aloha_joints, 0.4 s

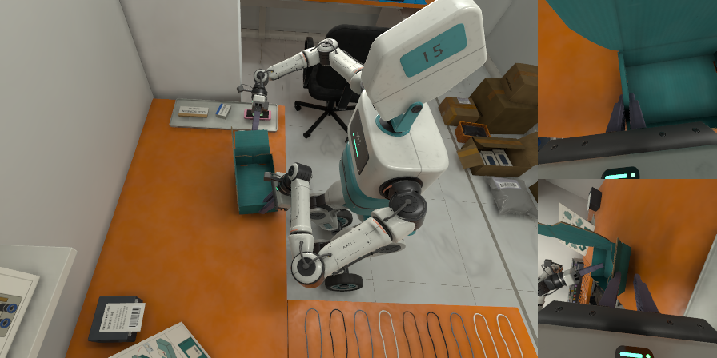R joints 72 68 -90 86 -34 60 -9, 478 -226 825, 9 84 -53, 7 -54 -84, 30. L joints 70 30 -85 123 -133 98 96, 433 91 783, 43 5 -90, 13 -99 1, 9. Torso joints 268. Base. Camera 461 603 1793, -4 -54 -84, -100 -1 5
[1.214, 0.525, -1.483, 2.150, -2.327, 1.707, 1.684, 0.07, 1.263, 1.184, -1.571, 1.509, -0.586, 1.048, -0.158, 0.23, 0.268, 0.000, 0.000, 0.000]

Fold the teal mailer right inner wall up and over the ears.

[1.208, 0.508, -1.492, 2.129, -2.329, 1.715, 1.692, 0.00, 1.269, 1.208, -1.588, 1.744, -0.696, 0.788, -0.011, 0.50, 0.268, 0.000, 0.000, -0.001]
